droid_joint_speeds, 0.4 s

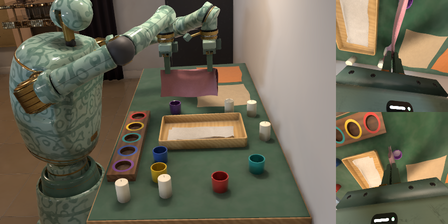R joints 128 -18 -87 61 -110 120 30, 458 156 1001, -1 -1 -100, -18 98 -1, 2. L joints 116 26 -76 69 147 -142 -71, 624 187 1002, 0 0 -100, -16 99 0, 6. Torso joints 179. Base. Camera 836 -1127 1467, -26 86 -44, 96 25 -8

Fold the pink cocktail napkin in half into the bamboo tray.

[0.00, 0.00, 0.00, 0.00, 0.00, 0.00, 0.00, 0.98, 0.00, 0.00, 0.00, 0.00, 0.00, 0.00, 0.00, 1.00, 0.000, 0.074, -0.115, 0.021]
